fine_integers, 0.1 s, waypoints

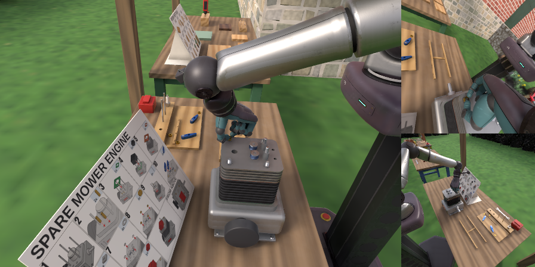R 475 144 218, 0 0 -100, -71 -70 -1, 2, tips 18 34 106, 19 58 108, 7 45 62, -10 43 56, -22 41 51. Base. Camera 527 687 628, 4 -81 -59, -100 -6 3
47479,14406,21775,-28930,12085,-35,194,1783,3442,10622,1887,5772,10816,662,4499,6243,-980,4274,5579,-2166,4139,5107,0,0,0

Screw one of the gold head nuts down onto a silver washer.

47792,14355,21691,-26560,16707,-24,0,1872,4332,10164,2020,4799,10237,666,4428,6326,-995,4218,5597,-2128,4139,5106,92,31,-2
